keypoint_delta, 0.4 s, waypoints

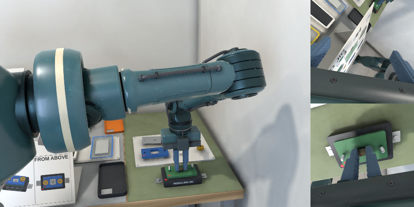R 57 537 833, 0 100 0, 99 0 12, 14. L -482 224 845, 73 68 4, 43 -41 -81, 110. Base. Camera 1435, -1 37 93, 100 4 0

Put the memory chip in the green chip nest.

R499503500505500502496500501 L500500500
